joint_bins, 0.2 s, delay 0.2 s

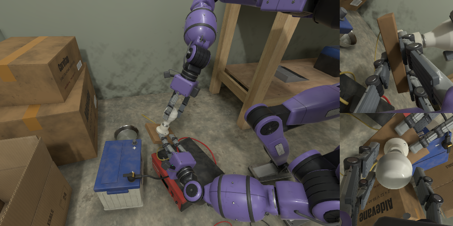R joints 57 98 -53 136 28 -49 -52, 518 -276 363, 40 7 -91, 60 73 32, 66. L joints 56 7 -20 59 115 -52 123, 548 -220 257, 18 -98 0, -40 -7 91, 20. Torso joints 10. Camera 667 258 806, -21 -75 -63, -97 24 3

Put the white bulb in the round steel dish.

115 127 143 127 131 129 204 132 128 128 128 128 128 128 128 0 128
